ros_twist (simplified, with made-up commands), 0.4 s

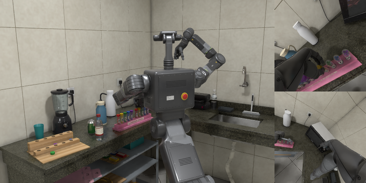R 392 -330 539, 0 0 -100, 100 0 0, 96, tips 15 -12 123, 21 106 124, 4 106 125, -13 107 122, -28 104 102. L 530 -36 130, 0 -1 -100, -90 -43 0, 13, tips 15 -32 124, 24 -59 125, 6 -62 125, -10 -42 60, -22 -41 54. Base. Camera -1383 804 681, 90 -39 -19, -40 -92 -1

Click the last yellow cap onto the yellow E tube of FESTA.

right_twist: {linear: {x: 0.000, y: 0.000, z: 0.000}, angular: {x: 0.00, y: 0.00, z: 0.00}}
right_gripper: {position: 0.096}
right_thumb: {thumb_x: 0.000, thumb_y: 0.000, thumb_z: 0.000}
right_index: {index_x: 0.000, index_y: 0.000, index_z: 0.000}
right_middle: {middle_x: 0.000, middle_y: 0.000, middle_z: 0.000}
right_ring: {ring_x: 0.000, ring_y: 0.000, ring_z: 0.000}
right_little: {little_x: 0.000, little_y: 0.000, little_z: 0.000}
left_twist: {linear: {x: -0.001, y: 0.002, z: -0.004}, angular: {x: 0.02, y: -0.01, z: 0.00}}
left_gripper: {position: 0.013}
left_thumb: {thumb_x: -0.003, thumb_y: 0.002, thumb_z: 0.001}
left_index: {index_x: 0.000, index_y: 0.003, index_z: 0.000}
left_middle: {middle_x: 0.000, middle_y: -0.005, middle_z: 0.002}
left_ring: {ring_x: 0.000, ring_y: 0.000, ring_z: 0.000}
left_little: {little_x: 0.000, little_y: 0.000, little_z: 0.000}
cmd_vel: {linear: {x: 0.000, y: 0.000}, angular: {z: 0.000}}
